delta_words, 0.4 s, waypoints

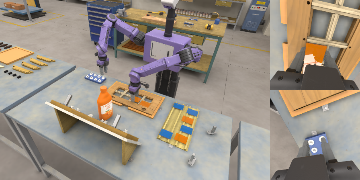R -230 758 1209, 0 100 0, -58 0 -81, 35. L 29 824 972, 0 100 0, 46 0 89, 52. Base. Camera 865, 2 61 79, 100 -4 0

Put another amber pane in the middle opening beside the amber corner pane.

R right 1 L right 1 down 4 near 1 tipaway 0 close 6 B500500500
